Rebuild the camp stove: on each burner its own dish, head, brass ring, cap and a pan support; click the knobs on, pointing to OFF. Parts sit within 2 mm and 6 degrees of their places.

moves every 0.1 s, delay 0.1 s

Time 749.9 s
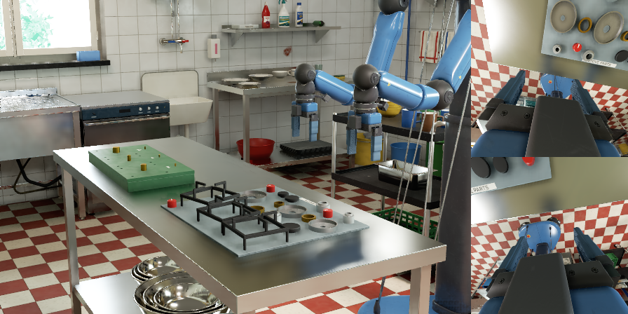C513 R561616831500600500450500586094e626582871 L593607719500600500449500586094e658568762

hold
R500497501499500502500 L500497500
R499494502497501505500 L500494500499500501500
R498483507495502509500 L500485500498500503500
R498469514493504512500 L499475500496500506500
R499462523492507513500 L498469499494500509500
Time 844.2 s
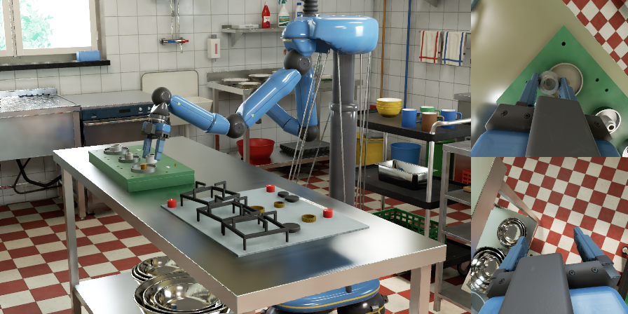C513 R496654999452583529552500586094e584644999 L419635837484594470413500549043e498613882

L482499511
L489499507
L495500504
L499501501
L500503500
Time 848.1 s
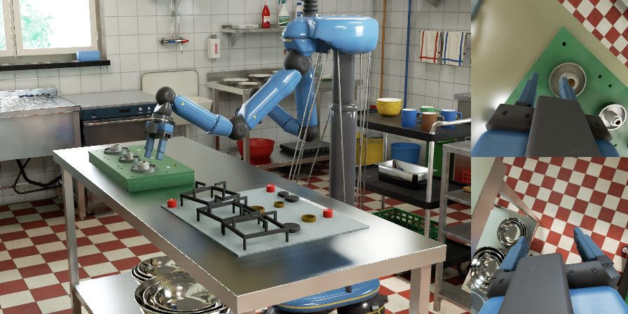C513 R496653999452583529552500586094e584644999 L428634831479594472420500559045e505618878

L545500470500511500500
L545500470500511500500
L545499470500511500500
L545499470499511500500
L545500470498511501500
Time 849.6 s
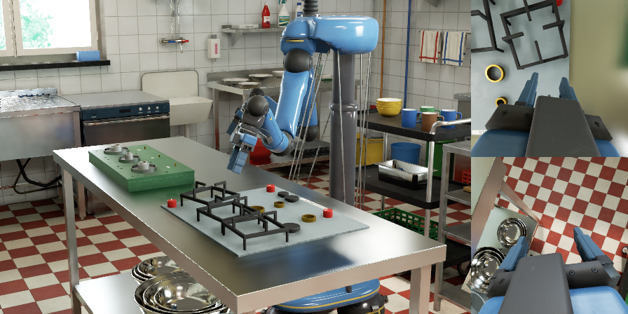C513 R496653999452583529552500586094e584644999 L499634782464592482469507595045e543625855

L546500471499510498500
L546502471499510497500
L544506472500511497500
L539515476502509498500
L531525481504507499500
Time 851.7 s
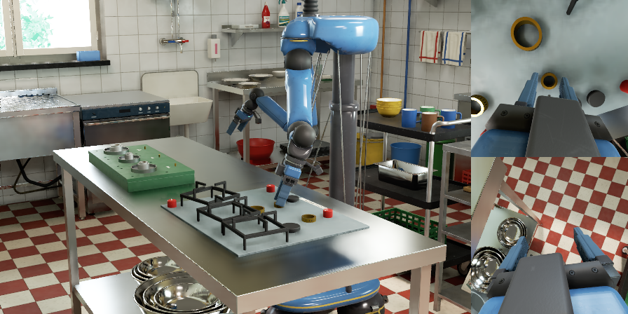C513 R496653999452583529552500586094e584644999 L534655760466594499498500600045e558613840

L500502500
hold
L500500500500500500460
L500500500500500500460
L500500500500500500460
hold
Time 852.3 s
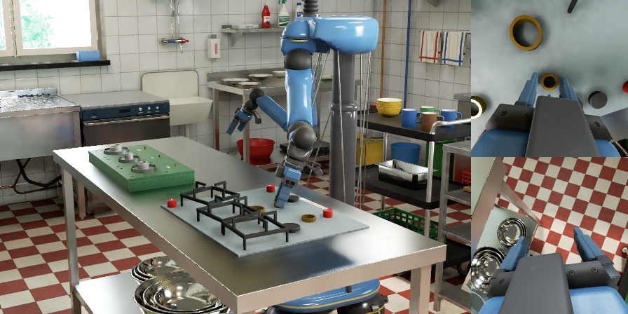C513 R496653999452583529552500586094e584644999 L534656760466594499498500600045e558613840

L500499501500500500462
hold
L500496500
L500491500
L496480503497500501500
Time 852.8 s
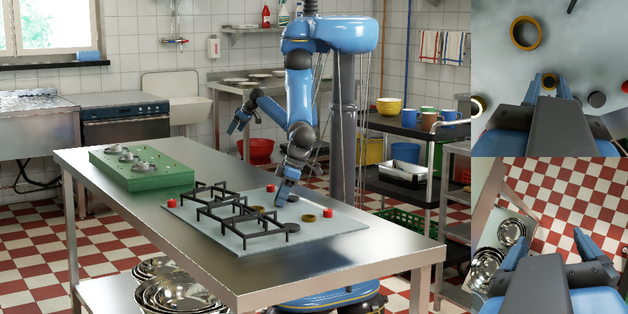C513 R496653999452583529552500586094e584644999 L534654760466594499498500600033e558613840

L489467507494500501500
L481460514491500502500
L474459520490500503500
L467468526492499503500
L461479531495499503500
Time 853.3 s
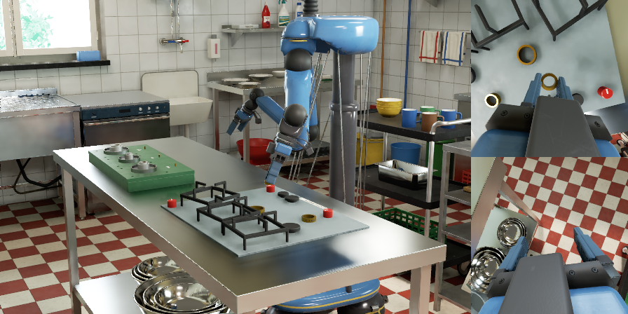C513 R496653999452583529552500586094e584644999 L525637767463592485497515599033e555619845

L458490534498500504500
L457497535500500504500
L457499536501499504500
L457499536501499504500
L457500536502500504500
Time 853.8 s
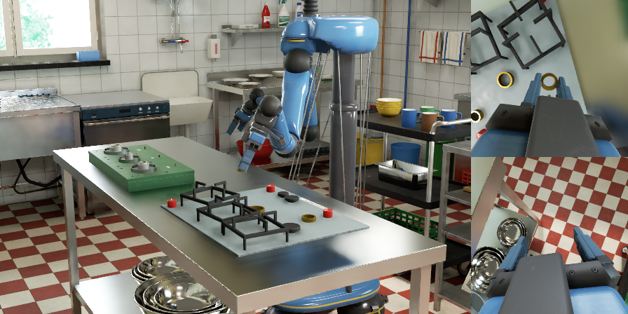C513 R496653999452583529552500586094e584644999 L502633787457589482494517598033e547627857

L457500536502500504500
L458499536502500504500
L458499536503500504500
L458499536503499503500
L458500537504499502500
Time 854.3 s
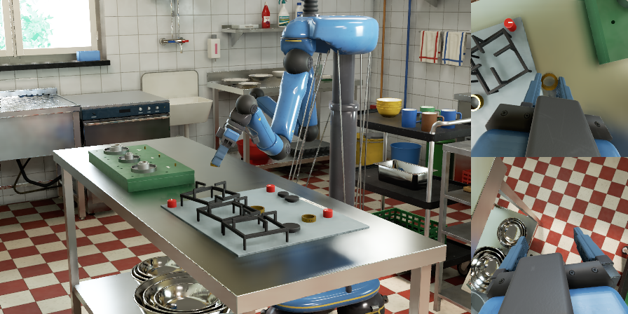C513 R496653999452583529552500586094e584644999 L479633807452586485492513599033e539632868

L458500537504500501500
L458499536504500500500
L458499536505499500500
L459500536505499500500
L459500536504499499500
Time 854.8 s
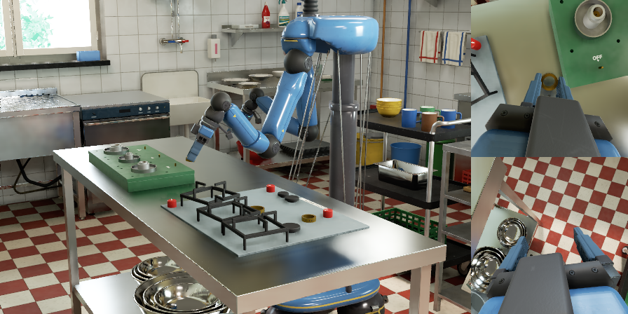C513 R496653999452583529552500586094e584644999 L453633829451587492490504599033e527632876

L459499536503499499500
L459499537502499499500
L459500536502499500500
L458499536501499501500
L459499535500499502500
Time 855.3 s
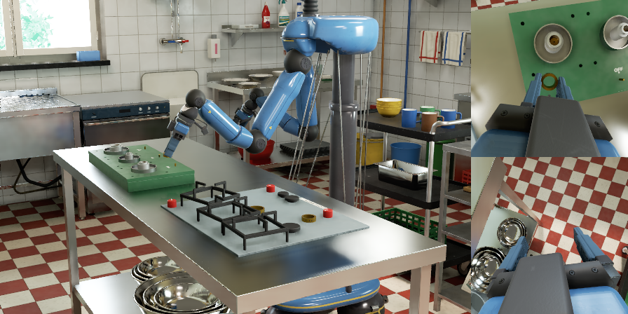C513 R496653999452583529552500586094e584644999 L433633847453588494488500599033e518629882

L459499535
L458499536500499502500
L458499535500499503500
L459499534500499503500
L462498532
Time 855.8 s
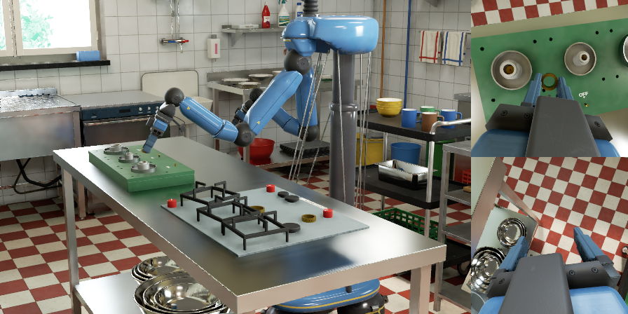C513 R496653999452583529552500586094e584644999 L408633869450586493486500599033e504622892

L467498529499499502500
L473499523
L480500517
L486499511500500501500
L493499506
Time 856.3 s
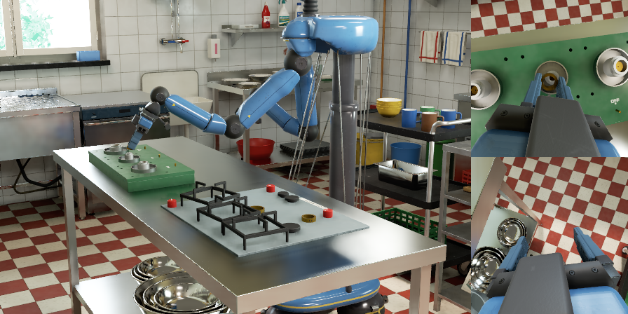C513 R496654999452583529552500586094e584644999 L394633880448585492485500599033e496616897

L497501503
L500505501
L500505500
L500504500
hold
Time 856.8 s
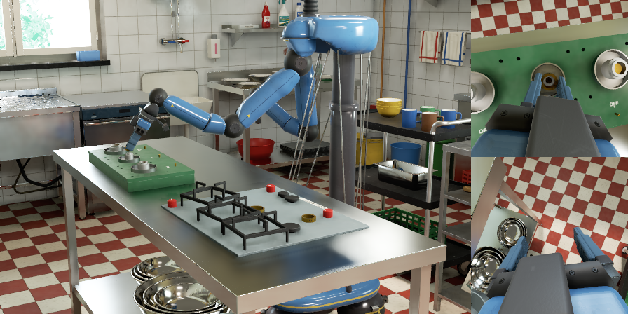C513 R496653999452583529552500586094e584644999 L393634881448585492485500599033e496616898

L501501500
hold
hold
hold
L501501500500499500500
L502504500
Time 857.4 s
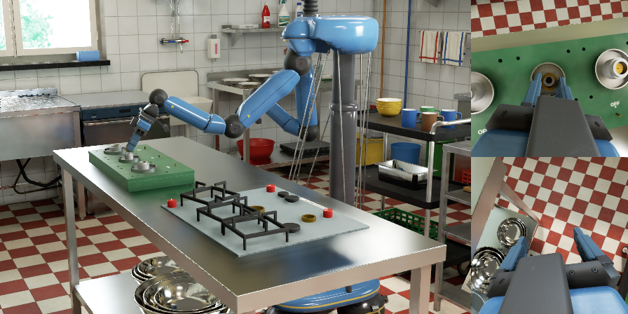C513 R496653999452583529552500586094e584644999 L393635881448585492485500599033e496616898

L501505501
L500503500
L499502500
L498501499501500499500
L498501500501500495500
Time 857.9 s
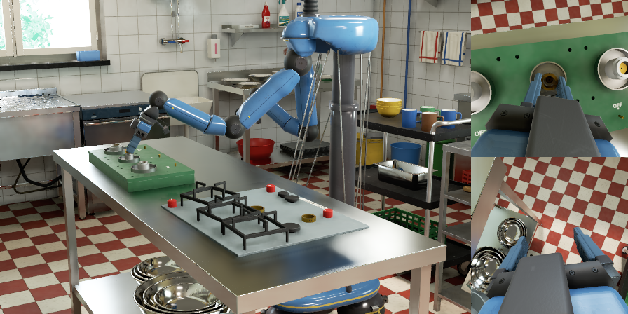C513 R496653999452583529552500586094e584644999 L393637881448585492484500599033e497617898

L499502500502500490500
L500503500502500487500
L500502500502500488500
L501501500501500492500
L501500500
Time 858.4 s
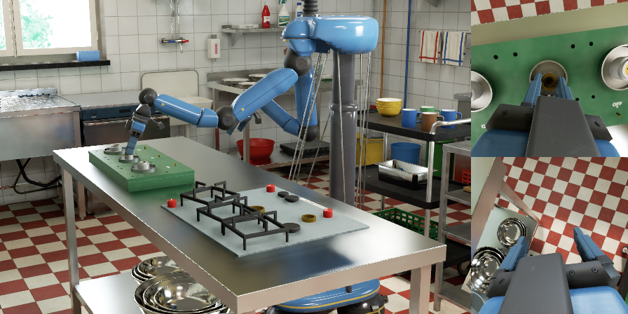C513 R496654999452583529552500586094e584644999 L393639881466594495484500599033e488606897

hold
hold
L500500500500500500512
hold
hold
hold
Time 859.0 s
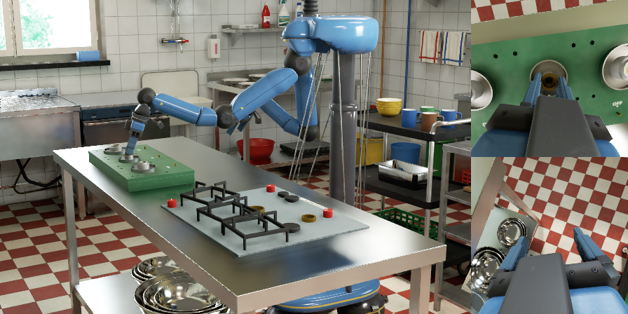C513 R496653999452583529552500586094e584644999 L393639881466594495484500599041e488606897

L500497500
L501492500
L501487500500500501520
L502484498
L507487492500499500500
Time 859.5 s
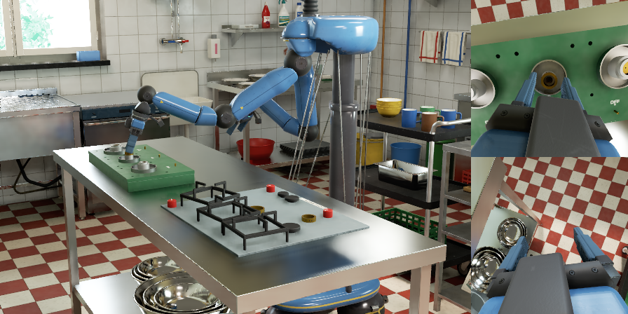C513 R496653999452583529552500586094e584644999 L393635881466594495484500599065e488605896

L514493484500498500500
L523498475500497500500
L530500467500496499500
L535500463500496499500
L536500461500496500500
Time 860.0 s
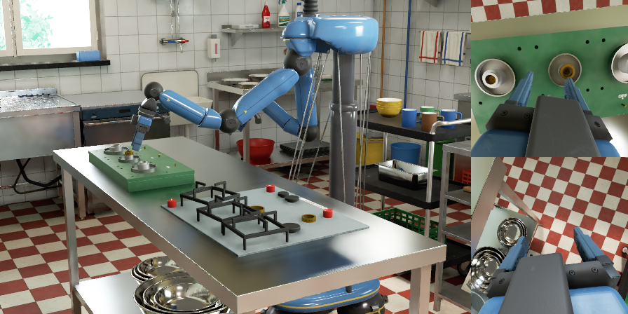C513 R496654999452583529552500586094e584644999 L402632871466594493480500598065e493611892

L536500460500496500500
L537500460500495500500
L537500460500495500500
L536500460500496499500
L536500460500496499500
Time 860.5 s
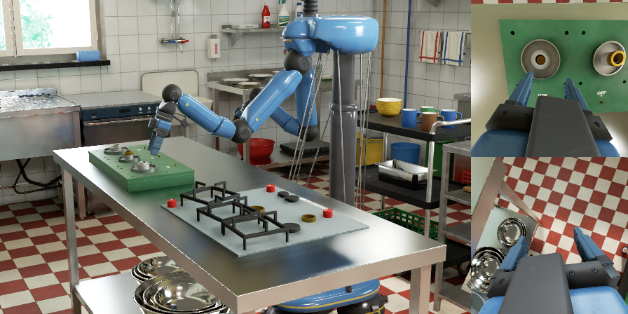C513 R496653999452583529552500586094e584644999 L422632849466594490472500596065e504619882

L537500461500495500500
L537500461500495500500
L537500460500496499500
L536500460500496500500
L536499460500495500500
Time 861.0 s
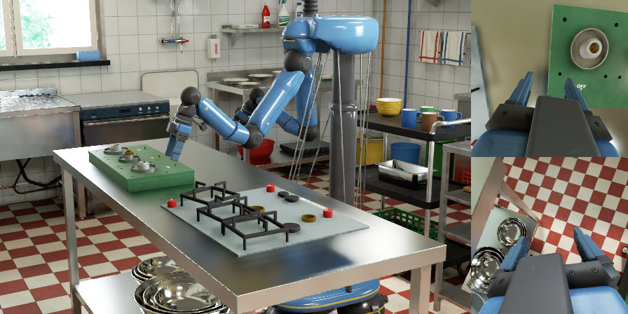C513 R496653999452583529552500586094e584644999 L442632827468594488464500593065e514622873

L537500461500495500500
L537500461499496500500
L537500461499496499500
L536499460500495499500
L536500460500495500500
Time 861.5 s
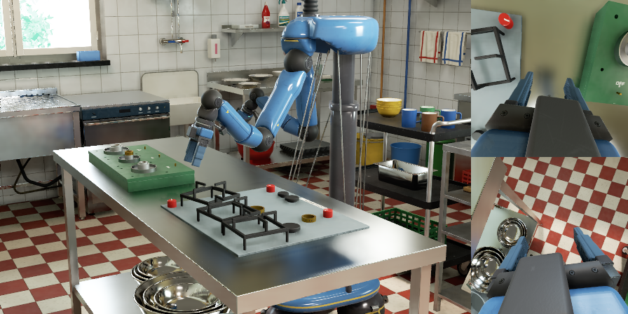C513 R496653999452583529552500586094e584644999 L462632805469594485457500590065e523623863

L537500460500496500500
L537500460500496500500
L537499460499495500500
L537499461499495500500
L537499461500495500500
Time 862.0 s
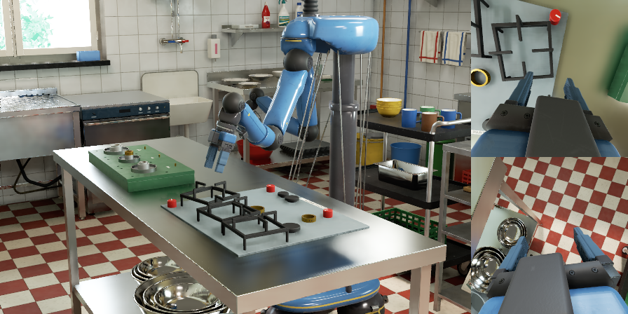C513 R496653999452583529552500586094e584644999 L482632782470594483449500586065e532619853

L536499460500496500500
L536500461500496499500
L536503461499495500500
L537507461499495500500
L533515465500496500500
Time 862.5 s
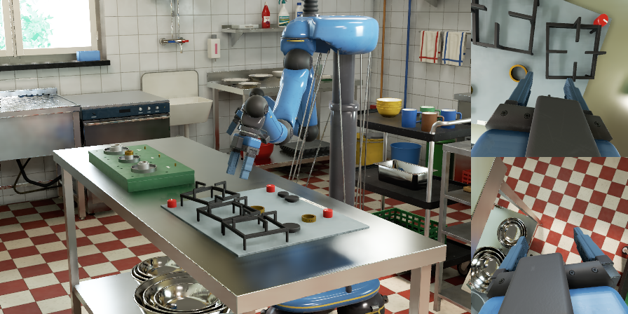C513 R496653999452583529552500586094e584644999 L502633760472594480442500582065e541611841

L527525471500497500500
L519531479499497500500
L511531489
L504525496
L501514499
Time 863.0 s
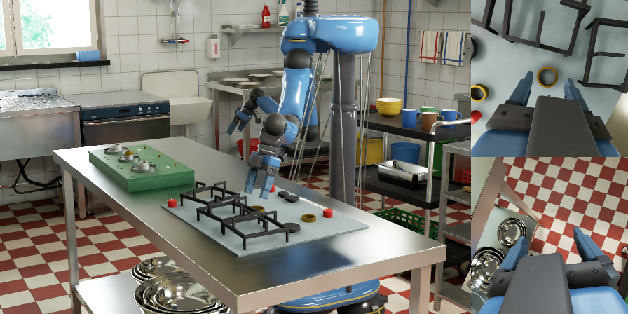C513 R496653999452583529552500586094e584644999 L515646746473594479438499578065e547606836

L500505500
L500502500
hold
hold
hold
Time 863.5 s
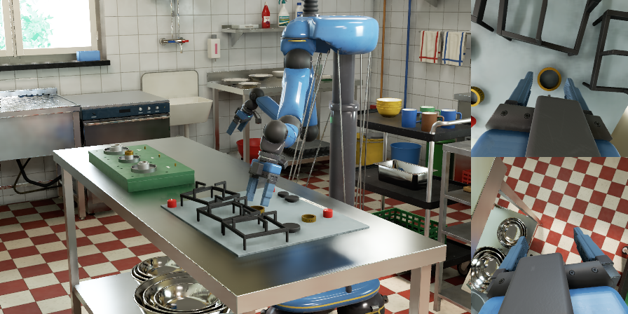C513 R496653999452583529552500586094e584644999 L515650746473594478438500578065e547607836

L499503501
L499506501
L499509501
L499509500
L500508500
L500507500
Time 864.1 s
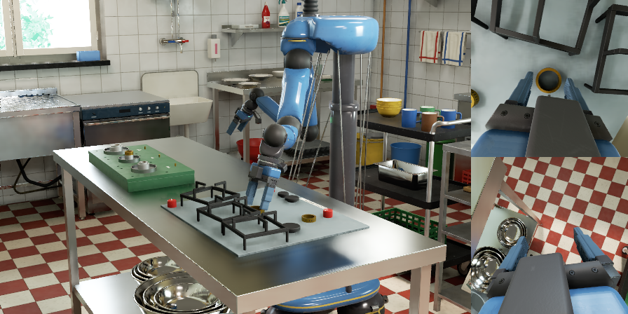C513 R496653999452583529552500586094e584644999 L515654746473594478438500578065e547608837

L500504500
L500502500
hold
L500500500500500500460
L500499500500500500460
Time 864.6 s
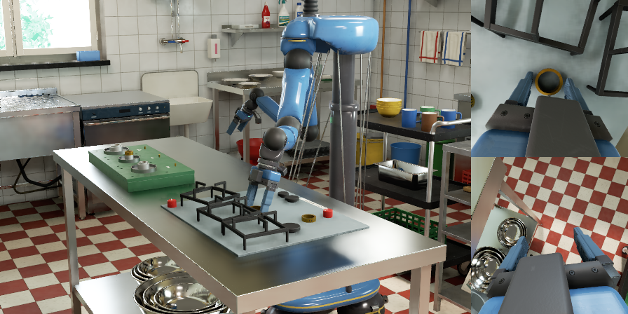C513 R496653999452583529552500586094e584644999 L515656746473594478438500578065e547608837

L500499500500500500460
hold
L500500500500500500460
L500500500500500500490
L500497500500500500490
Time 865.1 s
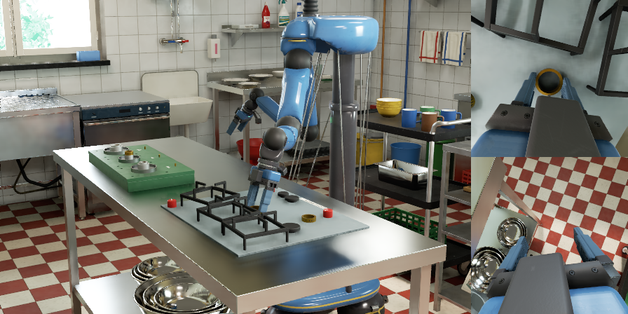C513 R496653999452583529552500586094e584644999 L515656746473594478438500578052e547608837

L500493501500500500490
L500483500
L500471500
L501462500
L501460501
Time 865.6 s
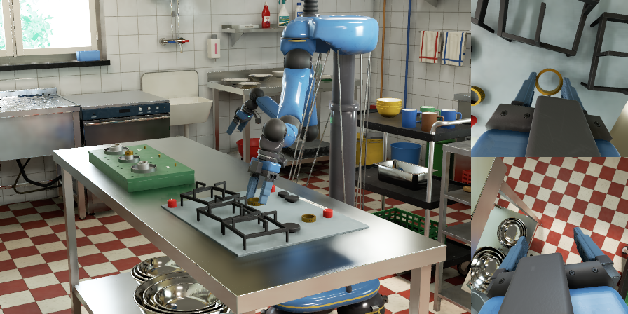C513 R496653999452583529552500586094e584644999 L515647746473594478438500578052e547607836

L500468501
L500479500
L500490500
hold
L500499500
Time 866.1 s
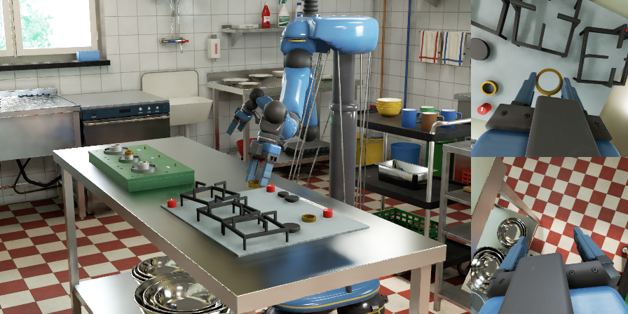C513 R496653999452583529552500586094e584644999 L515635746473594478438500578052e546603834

hold
L500499500
B501498500
B505493500
B509486500
B514478500
B519471499
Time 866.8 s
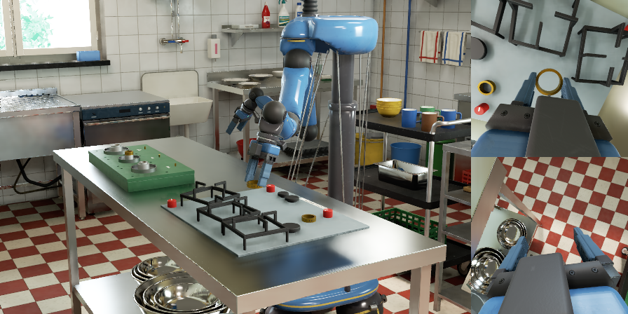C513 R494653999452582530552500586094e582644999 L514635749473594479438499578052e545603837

B524465499
B527459500
B530454500
B532450500
B534448499
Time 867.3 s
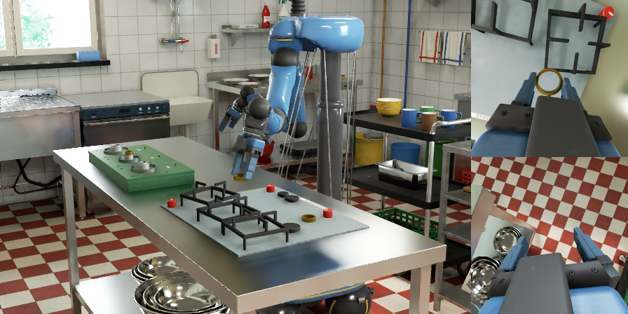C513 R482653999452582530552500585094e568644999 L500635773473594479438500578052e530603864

B536445499
B538443499
B538442500
B538442500
B537444500
